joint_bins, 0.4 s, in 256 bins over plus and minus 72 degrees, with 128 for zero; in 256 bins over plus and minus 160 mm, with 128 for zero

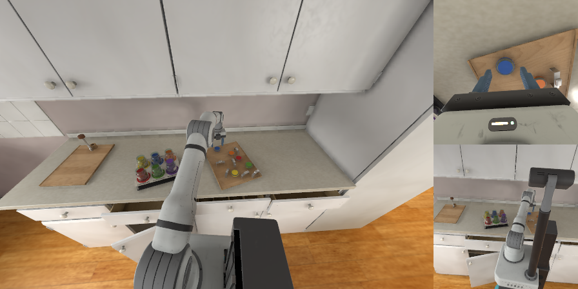R joints 97 64 52 0 64 -20, -34 -718 62, 0 1 -100, -98 -22 0, 63. Torso joints 587. Base. Head -87 41. Camera -72 66 742, 4 -75 -66, -100 -5 0

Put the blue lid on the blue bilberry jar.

128 130 129 128 125 128 147 128 128 128 128 128 128
